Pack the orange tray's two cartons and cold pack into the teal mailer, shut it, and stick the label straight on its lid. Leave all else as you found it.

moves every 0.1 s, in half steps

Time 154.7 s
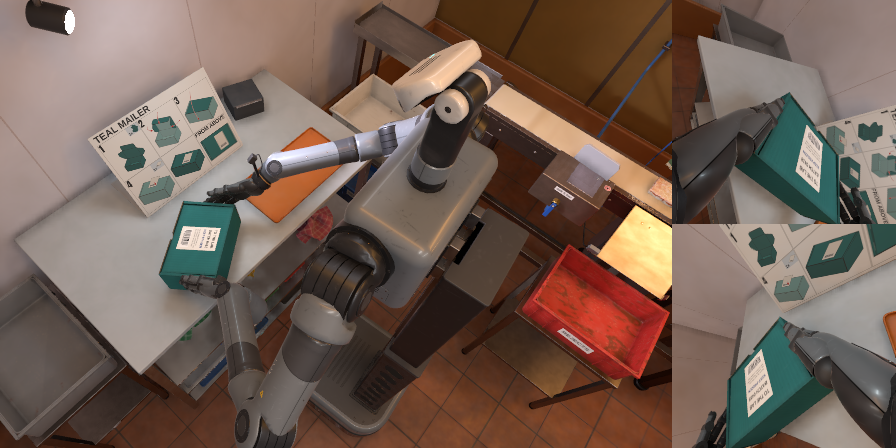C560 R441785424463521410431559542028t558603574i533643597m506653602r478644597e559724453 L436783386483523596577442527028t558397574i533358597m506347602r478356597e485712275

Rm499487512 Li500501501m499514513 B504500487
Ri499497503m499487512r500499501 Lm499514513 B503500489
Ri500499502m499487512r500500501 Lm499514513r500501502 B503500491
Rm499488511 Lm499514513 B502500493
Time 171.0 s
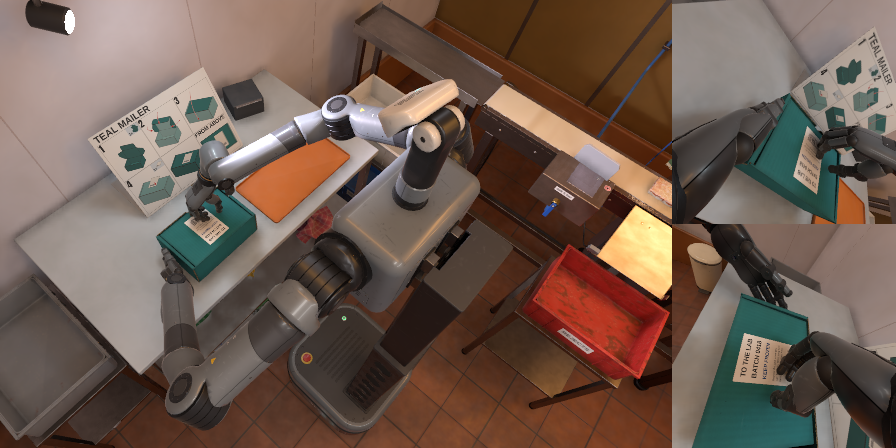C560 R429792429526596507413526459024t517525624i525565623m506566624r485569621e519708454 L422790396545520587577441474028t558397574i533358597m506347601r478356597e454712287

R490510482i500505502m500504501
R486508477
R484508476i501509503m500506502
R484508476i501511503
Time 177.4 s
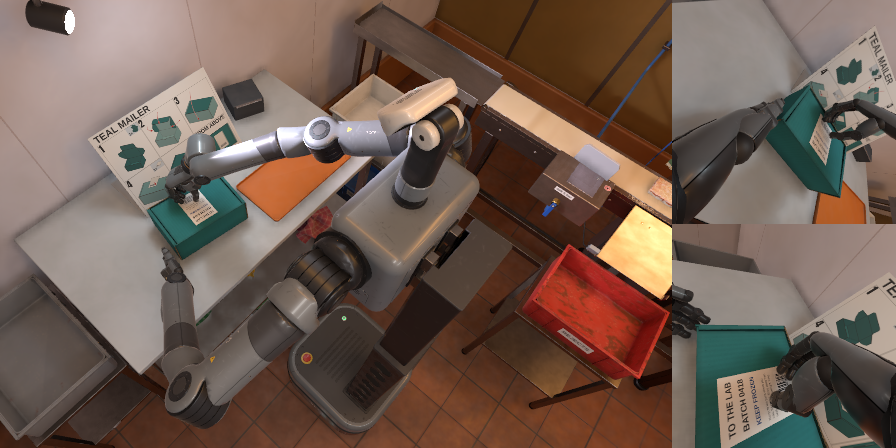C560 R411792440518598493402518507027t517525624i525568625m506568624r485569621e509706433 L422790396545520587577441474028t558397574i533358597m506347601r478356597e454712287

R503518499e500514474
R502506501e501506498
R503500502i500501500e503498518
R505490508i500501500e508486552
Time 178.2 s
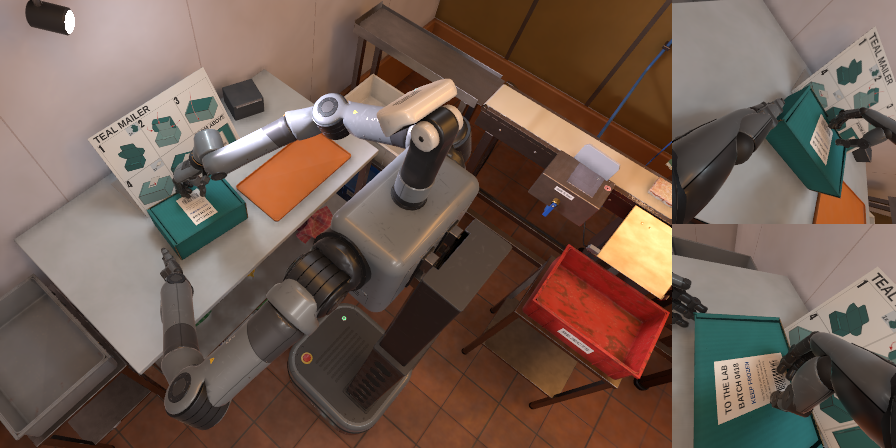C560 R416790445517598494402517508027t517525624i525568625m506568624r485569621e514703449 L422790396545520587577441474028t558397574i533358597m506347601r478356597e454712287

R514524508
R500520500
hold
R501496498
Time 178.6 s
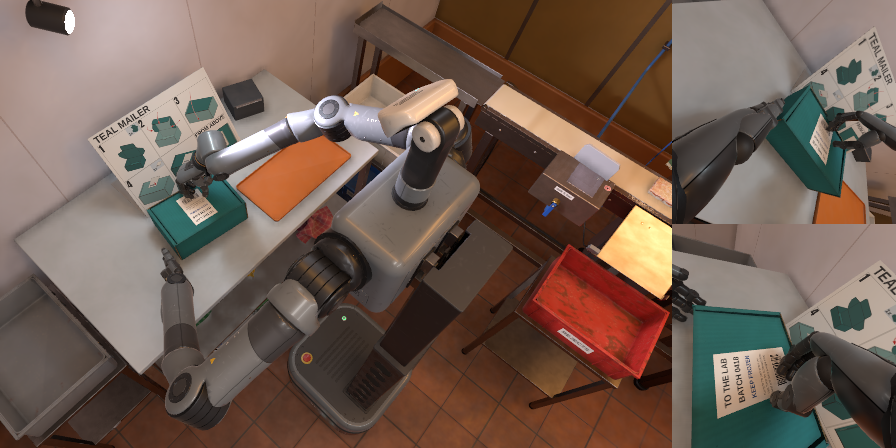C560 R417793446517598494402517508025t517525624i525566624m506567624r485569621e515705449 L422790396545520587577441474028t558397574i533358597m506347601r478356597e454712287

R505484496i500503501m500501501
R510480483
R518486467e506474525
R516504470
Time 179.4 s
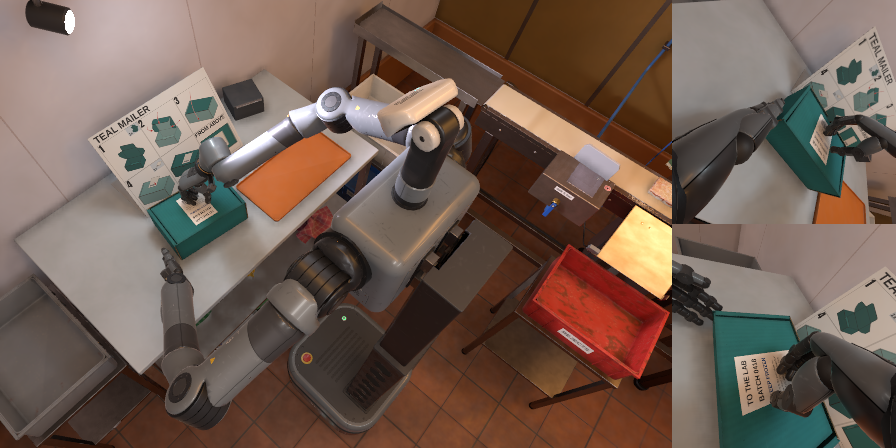C560 R419792440517598494402517507026t517525624i525567625m506567625r485569621e516702454 L422790396545520587577441474028t558397574i533358597m506347601r478356597e454712287

R504494500i500501500m500501500
R512486491i500501500m500501500
R519480481
R526490476
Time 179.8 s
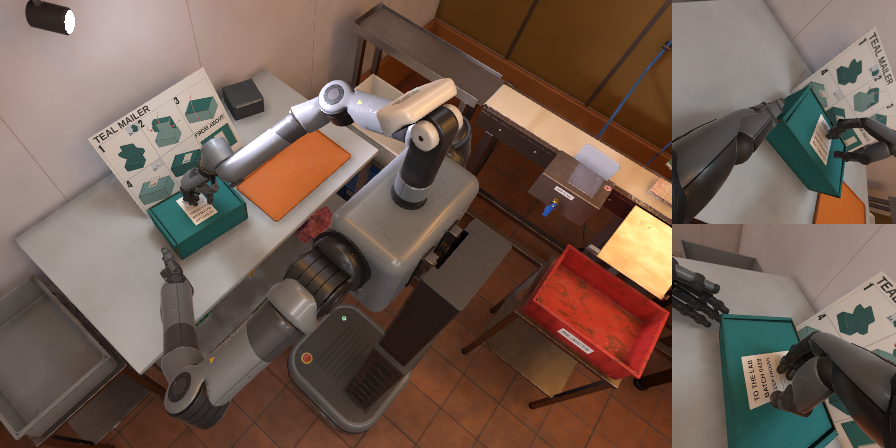C560 R422789437517598494402517508027t517525624i525568625m506568625r485569621e518699457 L422791396545520587577441474028t558397574i533358597m506347601r478356597e454712287

R529506476
R519516484
R506520494e496506495
hold
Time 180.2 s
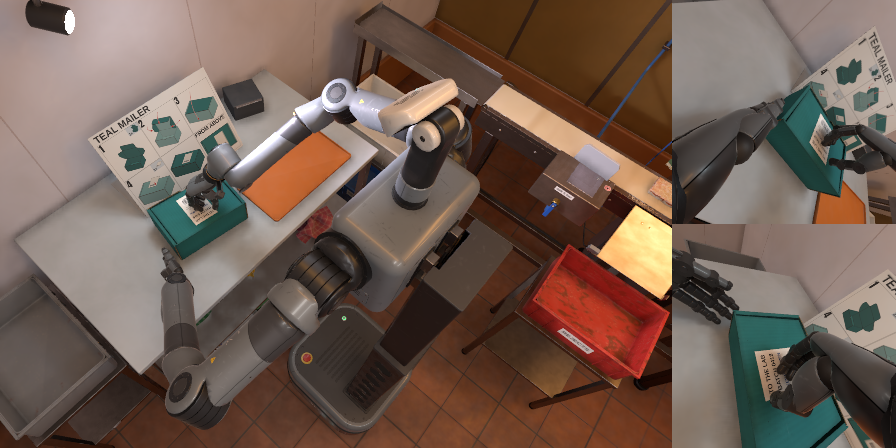C560 R425792435516598494402517508026t517525624i525567624m506567624r485569621e519699459 L422790396545520587577441474028t558397574i533358597m506347601r478356597e454712287

hold
R503492499
R503478499
R500480500i500501500
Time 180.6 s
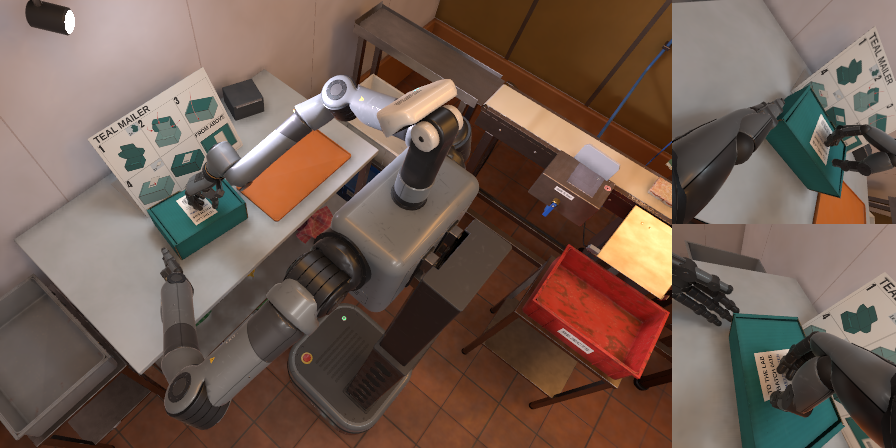C560 R426789434517598494402517508027t517525624i525568625m506568625r485569621e519698460 L422791396545520587577441474028t558397574i533358597m506347601r478356597e454712287

hold
R500498500
hold
hold
R500492500 L499498494
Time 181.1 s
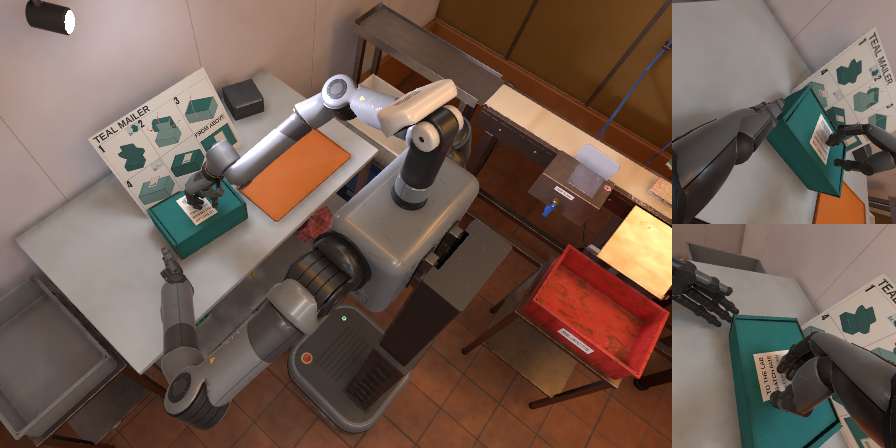C560 R426789434517598494402518507027t517525624i525569625m506568625r485569621e519697460 L422791396545520587577441474028t558397574i533358597m506347601r478356597e454712287

R502484501t500498500i500502500m500502500r500502500 L498494485
R514470504t500492500i501507500m500508500r499507500 L496486472
R532458505t500487500i501512500m500513500r499512500 L496474460
R558456512t500484500i502516500m500516500r499513500 L499456455
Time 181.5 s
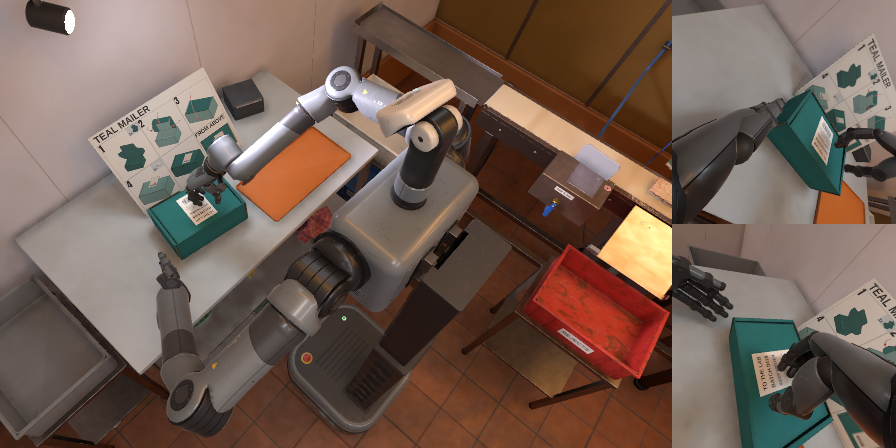C560 R429783435517598494402517508040t517519624i526575625m506576625r485575621e522693465 L421787390544520587577441474028t558397574i533358597m506347601r478356597e456709282

R583462518t500482500i502517500m500517500r499516500e560456563 L504440455
R596468524t500482500i502517500m500517500r498517500e570458562 L505428458e531450458
R597470522t500482499i502516500m500518500r498519500e574464555 L506424459e538452458
R597472522t500485498i501512500m500515500r499516500 L507424458e541452460
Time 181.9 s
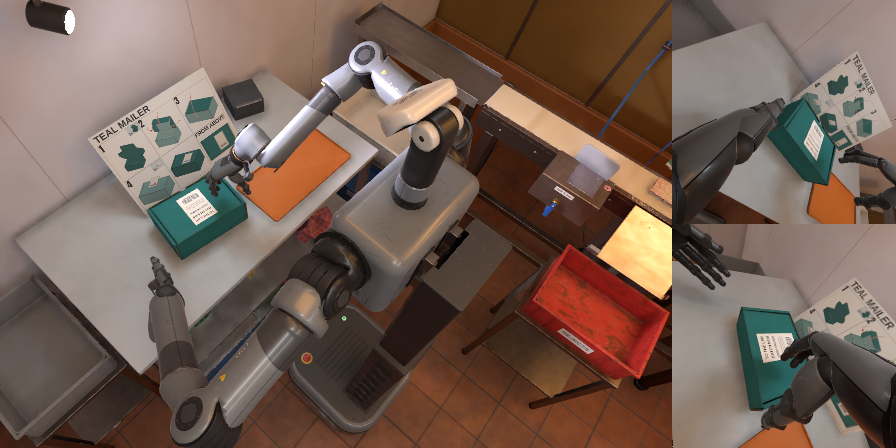C560 R448775440516598494402517508085t516496624i528598625m506597625r483596622e537684478 L421773381544520587577441475028t558397574i533358597m506347601r478356597e462697274

R597472522i501508499r499511500 L506424459e544456463
R595472521i500504499 L505446473
R589472519 L502472485
R557484514 L499488494
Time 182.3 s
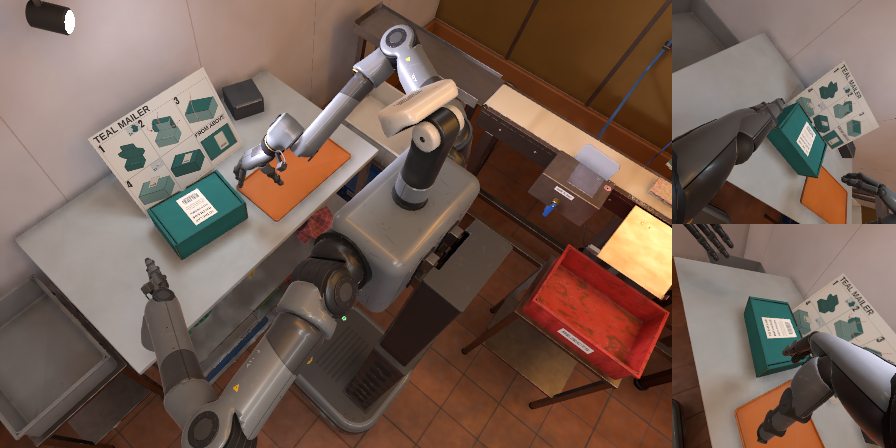C560 R468768444516599494402516508096t516488622i529605624m506606625r482607621e556678486 L423761374544520587577441475028t558397574i533358597m506347601r478356597e469689268

R522496506
hold
hold
hold
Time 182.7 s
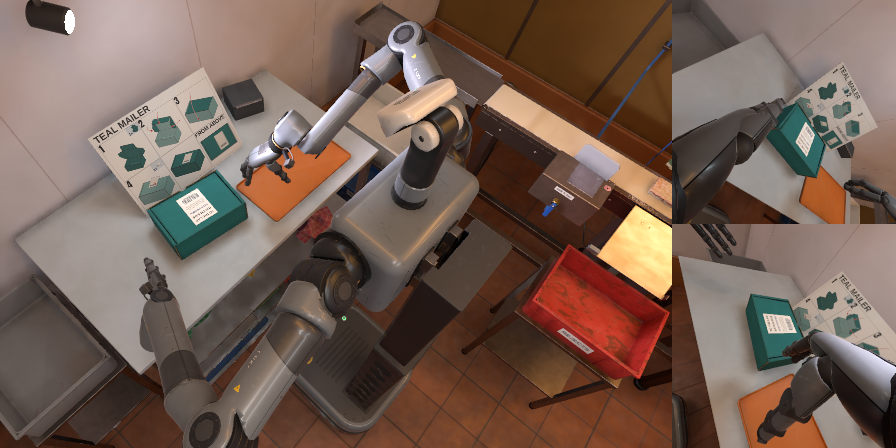C560 R471768445517598493402517508096t516487622i529605624m506607625r482607621e559677487 L422761374545520587577441474028t558397574i533358597m506347601r478356597e469689268

hold
L503498499
R502500501 L503498499
hold
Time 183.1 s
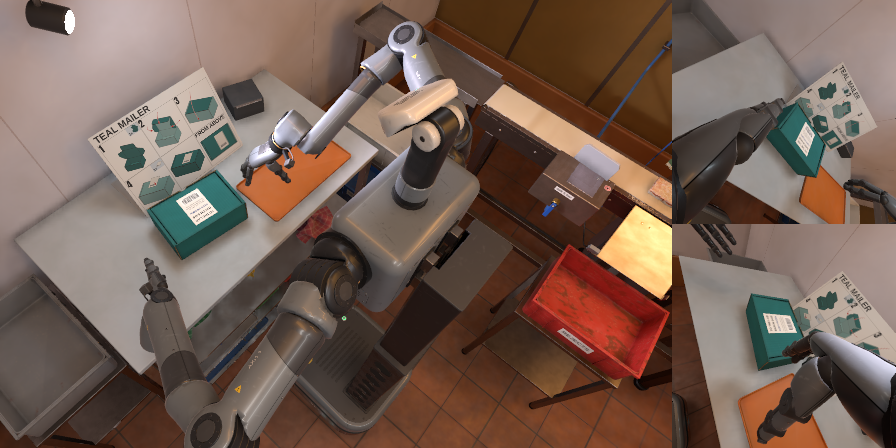C560 R471768445517598494402518508096t516487622i529605624m506607625r482607621e558677487 L423760374544520587577441474028t558397574i533358597m506347601r478356597e469689268

R500500500
hold
hold
hold
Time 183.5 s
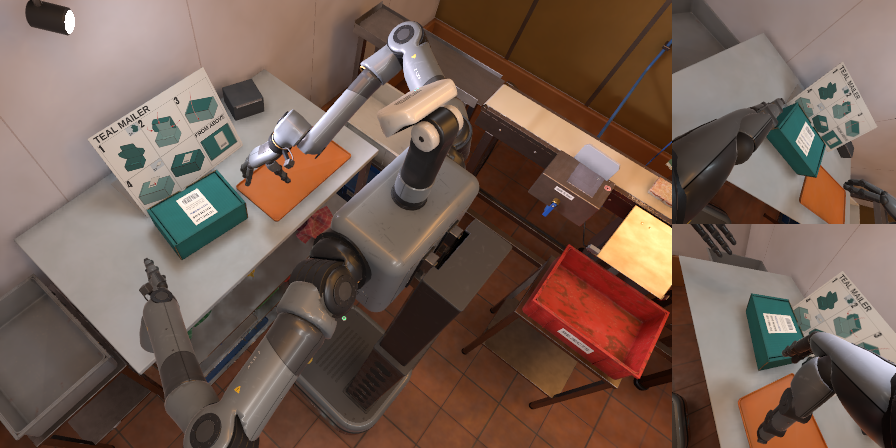C560 R471768445517598494402518508096t516487622i529605624m506607625r482607621e559677487 L422761374545520587577441474028t558397574i533358597m506347601r478356597e469689268

hold
hold
hold
hold
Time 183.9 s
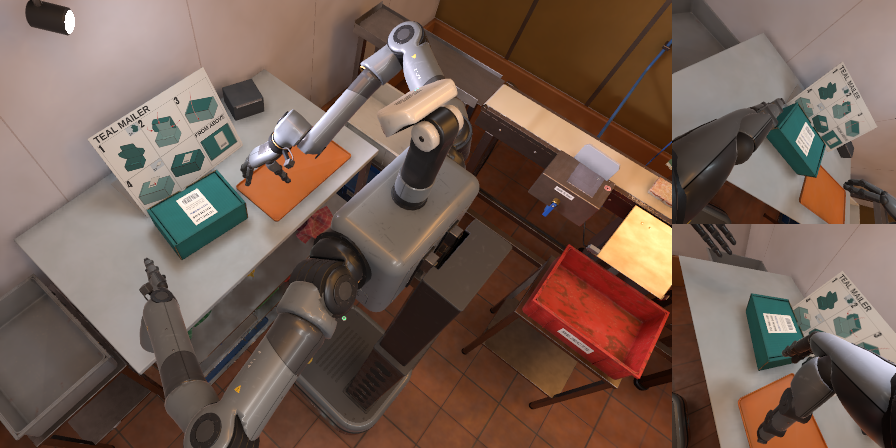C560 R471768445517598494402518508096t516487622i529605624m506607625r482607621e559677487 L422761374544520587577441474028t558397574i533358597m506347601r478356597e469689268

hold
hold
hold
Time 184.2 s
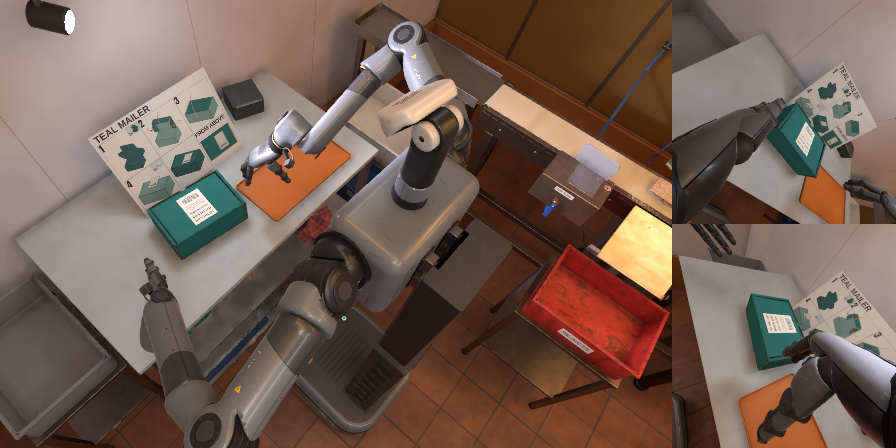C560 R471768445517598494402518508096t516487622i529605624m506607625r482607621e559677487 L422760374545520587577441474028t558397574i533358597m506347601r478356597e469689268

hold
hold
hold
hold
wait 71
done
